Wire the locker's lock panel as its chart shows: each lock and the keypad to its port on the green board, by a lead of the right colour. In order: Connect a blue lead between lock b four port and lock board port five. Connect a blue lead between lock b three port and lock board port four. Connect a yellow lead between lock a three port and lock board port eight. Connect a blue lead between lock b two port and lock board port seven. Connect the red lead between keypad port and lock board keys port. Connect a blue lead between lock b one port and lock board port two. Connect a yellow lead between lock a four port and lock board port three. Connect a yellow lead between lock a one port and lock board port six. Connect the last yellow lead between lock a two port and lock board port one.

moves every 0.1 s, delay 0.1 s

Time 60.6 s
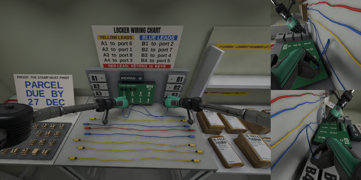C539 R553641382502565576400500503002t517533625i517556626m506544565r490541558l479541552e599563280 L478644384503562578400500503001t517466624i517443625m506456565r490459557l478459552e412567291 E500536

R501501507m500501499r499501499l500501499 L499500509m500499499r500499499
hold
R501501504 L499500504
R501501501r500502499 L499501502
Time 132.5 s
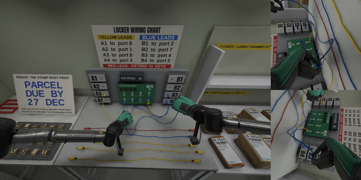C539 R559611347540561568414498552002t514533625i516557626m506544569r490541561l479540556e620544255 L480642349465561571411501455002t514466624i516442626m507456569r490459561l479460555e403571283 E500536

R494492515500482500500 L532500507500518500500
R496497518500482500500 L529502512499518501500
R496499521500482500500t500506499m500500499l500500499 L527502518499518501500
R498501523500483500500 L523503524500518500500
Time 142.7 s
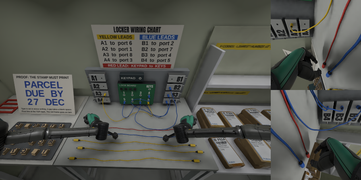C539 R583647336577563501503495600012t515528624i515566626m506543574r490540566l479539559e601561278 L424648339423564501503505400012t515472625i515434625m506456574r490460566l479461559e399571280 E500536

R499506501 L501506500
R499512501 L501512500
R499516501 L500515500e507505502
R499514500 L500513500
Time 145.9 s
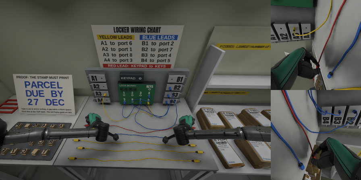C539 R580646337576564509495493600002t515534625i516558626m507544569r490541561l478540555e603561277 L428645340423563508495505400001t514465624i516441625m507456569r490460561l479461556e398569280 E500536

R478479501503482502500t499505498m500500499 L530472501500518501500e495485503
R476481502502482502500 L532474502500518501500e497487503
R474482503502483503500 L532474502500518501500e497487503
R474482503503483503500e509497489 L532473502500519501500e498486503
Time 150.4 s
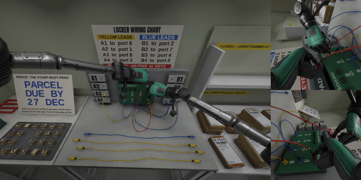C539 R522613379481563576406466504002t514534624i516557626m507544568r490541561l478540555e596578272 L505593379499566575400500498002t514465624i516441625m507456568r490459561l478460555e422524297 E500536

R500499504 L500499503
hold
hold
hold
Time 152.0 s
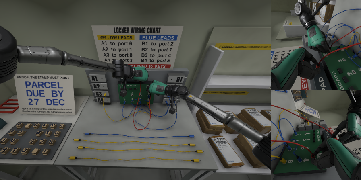C539 R522613384480563575406466504002t515533624i516555625m507545563r490542557l478541551e593579276 L505593384499567575400500498001t515465624i516443625m507455563r490457556l478458551e427521299 E500536

hold
R501502504 L499503504
R501502502 L499503502
R501502500 L499503500
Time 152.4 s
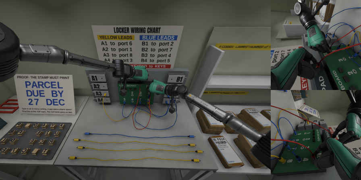C539 R521613384480563575406466504002t516533624i516555625m507545563r490542557l478541551e593579276 L505593384499566575400500498001t515464624i516442625m507455563r490457556l478459551e428520298 E500536

R500502498 L500502498
R500502497t499514495m500500499r500501499 L500502497
hold
Rt500512496i502488495 Lt500489497i502512496
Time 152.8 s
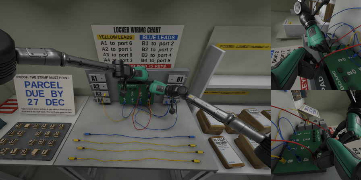C539 R521613383481563576406466504002t515534624i516556625m507545563r490542557l478541551e594579274 L505593383498566575400500498001t514464623i516442625m507455563r490457556l478459551e425522297 E500536

Rt501511497i502489496 Lt501487496i502513495
Rt501509498i502491497
Rt501511497i502489496 L500500499
Rt501507498i501493498 Lt501492498i501508498
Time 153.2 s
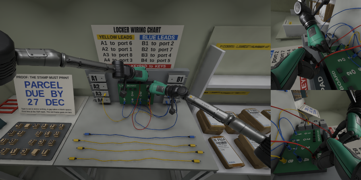C539 R521613382481563576406466504002t513534624i516556625m507545563r490543556l478542551e594579274 L505593382498566575400500498001t512464624i516442625m507455563r490457556l478459551e425523297 E500536

Rt500501500i500499500 Lt500499500i500501500
Rt500499500i500501500 Lt500501500i500499500
Rt500498500 Lt500501500i500499500
Rt501498499i500502499 Lt501502500i500498500
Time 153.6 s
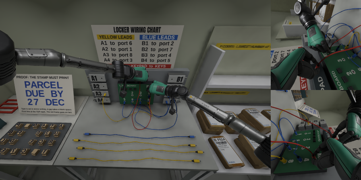C539 R521613382481563575406466504004t513533625i516558626m507545563r490543556l478542551e594579274 L505593382498567575400500498002t512465624i516440626m507455563r490457556l478459551e425522297 E500536

Rt501497500 Lt501502500i500498500
Rt501495500i499507500m500499503r500498502l500499501 Lt501506500i499495500m500501503r500501502l501501502
Rt501497500m500499504r500497504l500499503 Lt502505500r500501504l500501503
Rt501498500m500499508r500498506l501497504 Lm500501507r500503505l501503504
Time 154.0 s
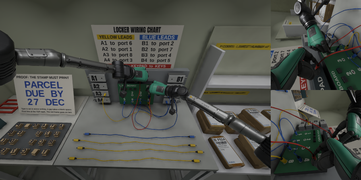C539 R521613382481563575406466504008t514530624i516561625m507545563r490543556l478541551e594579274 L505593382498567575400500498007t513468624i516438626m507455564r490457556l478459551e425522297 E500536

Rl501499505 Lr500501506l501501505
Rr500500503 Lt501501500m499499504
Rm500500502r500500502l500500503 Lm499500502r500499503l500500503
Rm499500502r500500502 Lm500500502r500500502
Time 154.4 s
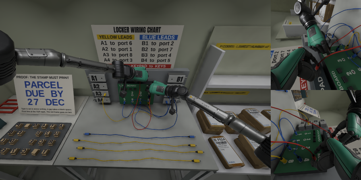C539 R521613382481563575406466504012t515528624i515566625m507543570r490541562l479539556e594579274 L505593382498567575400500498011t514471624i515434626m507456570r490460562l479461556e425522297 E500536

Rr500500502l500500502e504490504 Lm500500502l500500502
Rm500500502r500500502l500500502e508481507 Lm500500502r500501502
Rm500500502r500500502e508477509 Lm500500502
Re506480508
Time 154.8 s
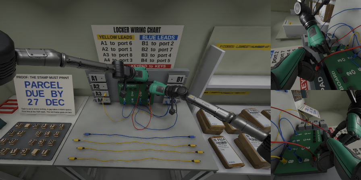C539 R521613382481563575406466504012t515528624i515566625m506543572r490540565l479539559e596575276 L505593382498566575400500498012t515472624i515434626m506456572r490459565l479461559e425522297 E500536

R501499500e504481507
Re503484506 Lm500500501
Re502485506
R500500500500500501500e502487505
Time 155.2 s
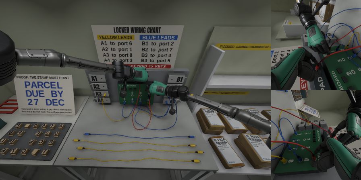C539 R521613382481563576406466504012t515528624i515566625m506543574r490540566l478539560e598568278 L505593382498566575400500498012t515472624i515434626m507456574r490460566l479461559e425523297 E500536

Re501487505
Re501487505
Re500487505
Re500488505
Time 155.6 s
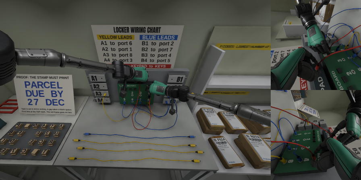C539 R521613382480563576406466504012t515528624i515566625m506543574r490540566l478539560e598563280 L505593382498566575400500498012t515472624i515434626m507456574r490460566l479461559e425522297 E500536

Re499488504
Re499489504
R500498500e499488504
Re498488505
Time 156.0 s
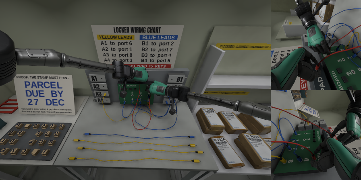C539 R521614382481563575406466504012t515528624i515566625m506543574r490540566l478539560e598558282 L505593382498567575400500498012t515472624i515434626m507456574r490460566l479461559e425522297 E500536

R500498499e499488504 L500499498
R501497494e503492500 L500497494
R501495486e510497493 L500495487
R501491475e519500483 L500490476
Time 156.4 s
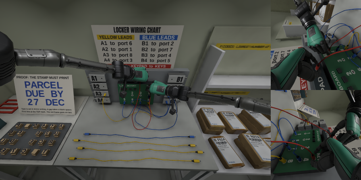C539 R522613381480563575406466504012t515528624i515566625m506543574r490540566l478539560e598554283 L505593381498567575400500498012t515472624i515434626m507456574r490460566l479461559e424523297 E500536

R500489465500502500500 L499489464500499500500
R497489459499506499500 L499488455500495500500e472507491
R495490458498511498500 L498490452500491500500
R498493460498516497500 L494495456500486500500
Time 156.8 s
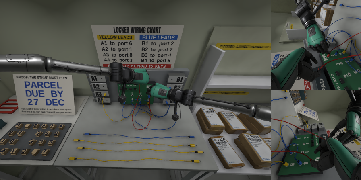C539 R522609369484563576406466508012t515528624i515566625m506543574r490540566l478539560e607557274 L504589369496567575400500495012t515472624i515434626m507456574r490460566l479461559e413525294 E500536

R504496465498519496500 L486502463500481500500
R513500472498521497500 L475512473501479500500
R520505478498521497500e503515478 L466520481501479500500
R526510482498521497500 L461525485501479500500
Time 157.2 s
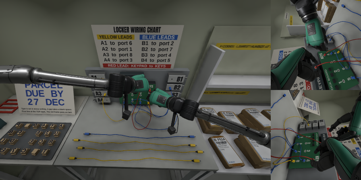C539 R523607355502566575409471528012t515528624i515566625m506543574r490540566l478539560e610573260 L500588354482566573403500476012t515472624i515434626m507456574r490460566l479461559e406530292 E500536

R529512484498521496500 L459526486501479500500e490514495
R531515484497521496500 L459527487501479500500
R532515485497521497500 L459526487500479500500
R532515485497521497500 L459526487500478501500
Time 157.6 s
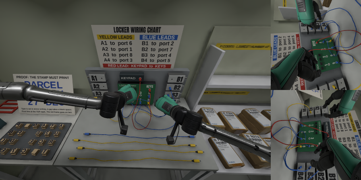C539 R536612346529568567421477557012t515528624i515566625m506543574r490540566l478539560e612576252 L481599347460565565415502447012t515472624i515434626m507456574r490460566l479461559e401537289 E500536

R532515485497521496500 L458526488501478501500
R532515486497520496500 L458527488501479501500e493514495
R532515486497520496500 L458527488501479500500e494512495
R532516486497521496500 L458526488501479500500
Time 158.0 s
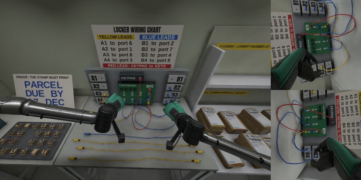C539 R549617340547569555437482576012t515528624i515566625m506543574r490540566l478539560e612578248 L466608342445564553432503427012t515472624i515434626m507456574r490460566l479461559e397544287 E500536

R532516486497521496500 L458526488500479501500
R532515487497521496500 L458525488500479501500
R532516487497521496500 L458525488501479500500
R531518488497521496500e495506501 L459526488501479500500e495513493
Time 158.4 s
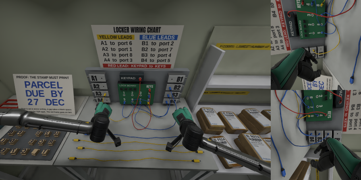C539 R563623334563568537460487591012t515528624i515566625m506543574r490540566l478539560e611580245 L448618337432564536456503410012t515472624i515434626m507456574r490460566l479461559e394550284 E500536

R528521490497521497500 L461528489501479500500e497512495
R520525494497520497500 L470532493501479500500e506517501
R512532497497519497500 L479538496500482500500e512523504
R505536500498513497500 L490540499500489500500e516523506
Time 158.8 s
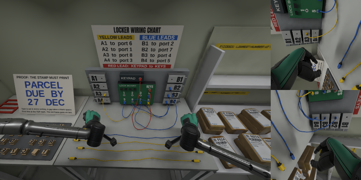C539 R575630328574566514488492599012t515528624i515566625m506543574r490540566l478539560e608584246 L432629332425564516484505401012t515472624i515434626m507456574r490460566l479461559e394556282 E500536

R502535501499507498500 L496538499
R500527500 L500528499
R500517499 L501517499500500500500
R500508499 L501507499
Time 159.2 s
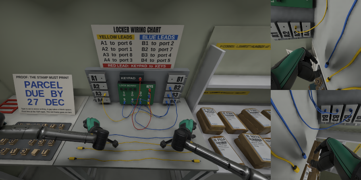C539 R578645327577563500504495600012t515528624i515566625m506543574r490540566l478539560e601591248 L428646330423564505498505400012t515472624i515434626m507456574r490460566l479461559e399564283 E500536

hold
L500500500
hold
hold
R500502500 L500501500
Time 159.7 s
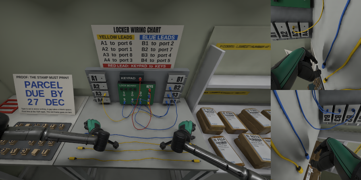C539 R578647327577564500504495600012t515528624i515566625m506543574r490540566l478539560e601592248 L428648330423564505498505400012t515472624i515434626m507456574r490460566l479461559e400565283 E500536

R500505499 L499504500
R500510498 L499509500
R500514498 L499514500500501500500
R500515498 L500515501
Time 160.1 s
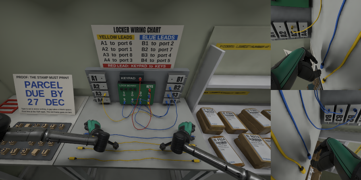C539 R578649326577564500504495600012t515528624i515566625m506543574r490540566l478539560e600592247 L428649330423564505498505400012t515472624i515434626m507456574r490460566l479461559e400566283 E500536

R500511499 L500512500
R500506500501500500500 L500506500
L500502500
hold
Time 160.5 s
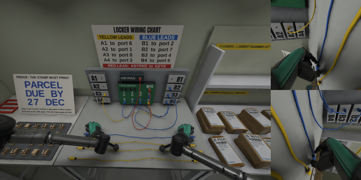C539 R578654326577563501504495600012t514528624i515566625m506543574r490540566l478539560e599594247 L428654331423564506497505400012t513472624i515434626m507456574r490460566l479461559e402569283 E500536

R500501500t503500500 L499501500t502501501
Lt503501501
Rt503503500i500496500 Lt503498501i501505500
Rt502504500i500495500 Lt502495500i501507499
Ri500495500 Lt502495500i501507500
Rt502505500i500494500 Lt502494500i500506500
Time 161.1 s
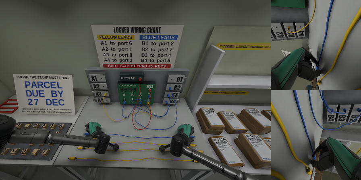C539 R577654326577563501504494600009t513529624i515562626m506543574r490540566l478539560e599594247 L428654331423564506497505400007t513470625i516439626m507456574r490460566l479461559e402569283 E500536

Ri500495500 Lt502495500i501506500
Rt502505500i501494500 Lt502495500i501507500
Rt502505500i501493499 L499501500500500500500t502497499i501505498
Rt502503500i501492499 Lt502495498i501507497m500500498r500500498l500500499
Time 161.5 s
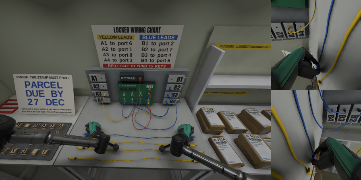C539 R577654326577563501504494600003t513533624i516558626m506543574r490540566l478539560e599594247 L428654331423564506497505400003t513467625i516442627m506456574r490460566l479461559e402569283 E500536

Rt502504499i501493498r500500499l500500499 Lm500500497r500500497l500500497
Rm500500497r500500497l501500498 Li501506498m500500497
Rl501500497 Lm500500497r500500497
Rm500500497r500500497 Lm500500497r500499498l501499498
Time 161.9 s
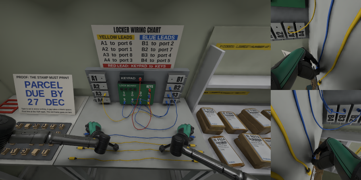C539 R578654326577563501504494600003t513533625i516557626m506543573r490540565l479539559e599594247 L428654331423563506497506400002t513467624i516443626m507456572r490460563l478461557e402569283 E500536

Rm500500497l500501498
hold
R500499500r499501498l500501498 L500499499
R499495499 L501495499
R498488499500498500500 L502488500500502500500e497492502
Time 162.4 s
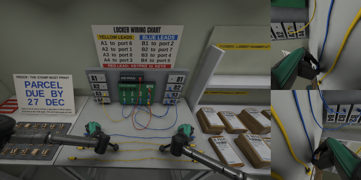C539 R577654326577563501504494600002t514533624i516557626m506544569r490541562l479540556e599594247 L428654331423563506497505400002t514466624i516443626m507456569r491459561l479460555e402569283 E500536

R496481499500495500500 L504481500500504500500e494487502
R494476500500491500500 L508478499500509501500e492485500
R492472500500487500500 L513476499500513501500e490484498
R490470501499483499500 L517478501500516501500e492485499
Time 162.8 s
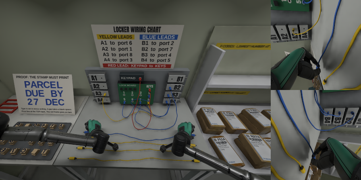C539 R576647326577564506497494600003t515532625i516556626m506543569r490541560l479540555e602591246 L429648330423563511490505401002t514467624i516443626m507456569r491459561l479460555e399564283 E500536

R489471503499482499500 L522482502500517501500e495487501
R489471506500482499500 L525486504500518501500e499490503
R490471507500482499500 L528488507500518501500e502490505
R491471508500482499500 L528490507499518501500e503492505
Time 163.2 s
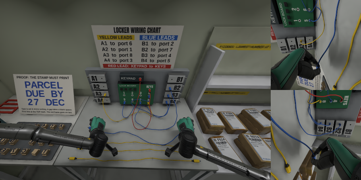C539 R572635328574563524473495596003t514532625i516556626m506543569r490541560l479540555e610583245 L438640332427562529467505406002t514467624i516443626m507456569r491459561l479460555e397559284 E500536

R491470508500483500500 L529490507499517501500e499498500
R491470508500483500500 L529490507500517500500e497500498
R491470508500482500500t500505498i501496498m500500499 L528490507500518500500
R491471508499482499500 L528490508500518500500
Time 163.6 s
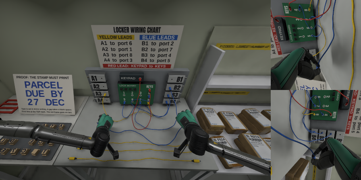C539 R567623332567562541450495587003t514532625i516556626m506543569r490541560l479540555e616573244 L450636336435562545445504416002t514467624i516443626m507456569r491459561l479460555e398558284 E500536

R492471509500482499500 L528490508500518501500
R492471509500482500500 L528490508500518501500t500495499m500500499r499500499
R492471509500482500500 L528490508500518501500e503489505
R492469509500482500500 L528490507500518500500e503488505
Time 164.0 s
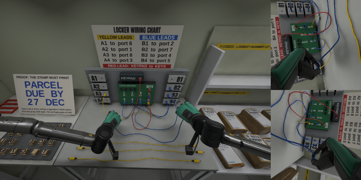C539 R563612336555561557430497571003t514533624i516556625m506544568r490541560l479540555e621563242 L462632340448561560426503433002t514467624i516443626m507456569r490459561l479460555e398555286 E500536

R492470509500483500500 L528490508499517500500e503488505
R492471510499483500500 L527490509499517500500e505489505
R492473511499482499500 L526491511500518501500e505489505
R494476514500482499500 L524493513500518500500e504489504
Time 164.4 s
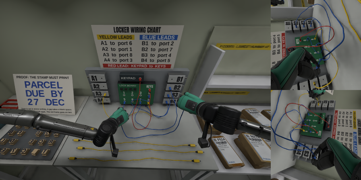C539 R559600340540561568415498552003t514533624i516557625m506544568r490541560l479540555e623554241 L474628343463561570412502452002t514467624i516443626m507456568r490459561l479460555e400550288 E500536

R494481517500482500500 L521496516500518500500
R495488521500482500500 L518498520499518500500
R496495525500482500500 L516500524499518501500
R497499529500483500500 L514501528500518501500
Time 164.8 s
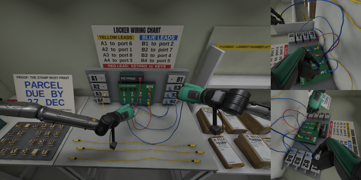C539 R556592347522561576404499529002t514533624i516556625m506544568r490541560l479540555e623551242 L484627350481561577403501476002t514467624i516443626m507456568r490459561l479460555e402547290 E500536

R497501532500483499500 L512503529500518500500
R497502535500485499500 L510504532499514500500
R496502539500490500500 L509503537499509500500
R496501538500495500500 L508501538500504500500
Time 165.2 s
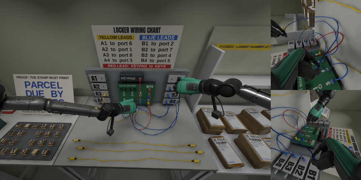C539 R554592360505562579400500506002t514533624i516556625m506544568r490541560l479540555e620556252 L490628362499561579400500499002t514467624i516443626m507456568r490459561l479460555e406547292 E500536

R498501534 L505500533
R500499525 L502499525
R500500516 L500500516
R500499508 L500499508
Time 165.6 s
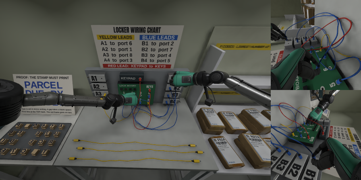C539 R553593374501562578400500502002t514533624i516556625m506544568r490541560l479540555e613562262 L492628375502562579400499502002t514467624i516443626m507456568r490459561l479460555e412550295 E500536

hold
hold
hold
R500500500 L500500500
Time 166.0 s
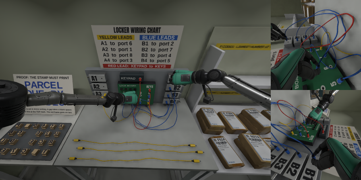C539 R553593376501562579400500502002t514533624i516556625m506544568r490541560l479540555e612562264 L492628378502561579400500502002t514467624i516443626m507456568r490459561l479460555e414551295 E500536

R499500501499501500500 L500500502498500500500
R499500503497501500500 L500499504496500500500
R500501504495501500500 L501498505495499500500
R500501504495501500500 L501498505495499500500
R500500504497501500500 L500500504
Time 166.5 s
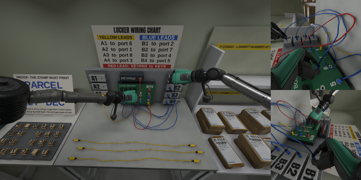C539 R553593377502564576400500503002t514533624i516556625m506544568r490541560l479540555e611562266 L492628379501565576400500502002t514467624i516443626m507456568r490459561l479460555e416549296 E500536

R500499504 L500499505
R500499504e499497504 L500500504
R499499503 L500499503
R500499503
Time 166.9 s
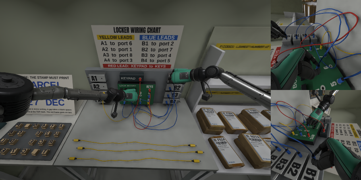C539 R553593379503567575400500504002t514533624i516556625m506544568r490541560l479540555e610562268 L493628380501567574400500502002t514467624i516443626m507456568r490459561l479460555e418548297 E500536

L500499502
hold
hold
hold
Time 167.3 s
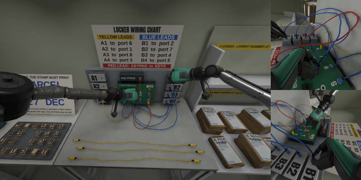C539 R553593379503566575400500504002t515533624i516556625m506544568r490541560l479540555e609561269 L493628381501567574400500502002t514467624i516443626m507456568r490459561l479460555e418548298 E500536

Rt499509498i501492498 Lt501491498i501509498r500499499l500500499
R501500501t500513496i502488496m500501498r500501498l500500498 Lt502488497i502512496m500500498r500499498l500500498
R501500502t500514496i502486496m500500497r500501497 L500500502t502487496i502513495m500500497r500499497
R501500504i502486495m500500497l500501498 L499500504t502485495i503514494l500499498
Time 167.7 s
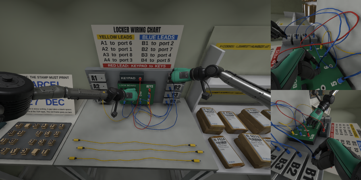C539 R553593379503566575400500504002t514534624i516556626m506544568r490541560l479540554e609561269 L493628381501567574400500502002t514467625i516444626m507456568r490459560l478460554e418548298 E500536

R501500505m500500497r500501498l500501498 L499501505m500500497r500499498l500499498
R501500506r500501498 L499501506m500499498r500499498
R501500507 L500501507m500499498
R501500509 L500501508
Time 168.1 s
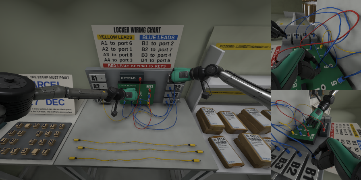C539 R553593381503567574400500504001t514533624i516555626m506544564r490543557l478541552e609562270 L493628382501567574400500502001t515466624i518444626m507455564r490458557l478459552e419548298 E500536

R501501510 L499501508
R501501510 L499501510
R501502509 L499501510
hold
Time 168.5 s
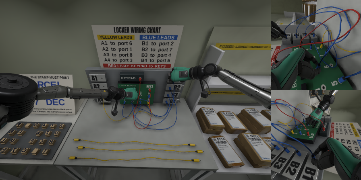C539 R553593382503567575400500504001t514533624i516555626m506544564r490543556l478541551e608562271 L493628384501567574400500502002t517466624i518444625m507455563r490457557l478459551e420549299 E500536

R502501506 L499501505
R501501503 L499501502t499486496i501514495r500499499
R501501501i502488495m500501499 L499501500
R501502499 L499501498
